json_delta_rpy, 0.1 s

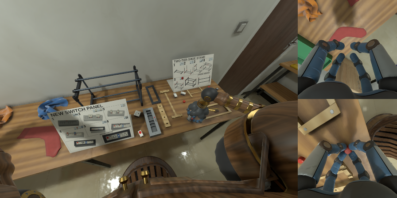R 388 -429 829, 0 0 -100, -34 94 0, 17, tips 0 -17 178, 19 0 178, 0 19 178, -17 0 178. L 455 949 1150, 0 0 -100, 0 -100 0, 30, tips 0 25 179, 25 0 179, 0 -25 179, -25 0 179. Base. Head -13 51. Camera 108 -16 1531, 61 -14 -78, -23 -97 0

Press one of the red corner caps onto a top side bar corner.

{"right": {"position": {"x": 5.2, "y": 3.4, "z": 11.9}, "grip": 0.01}}
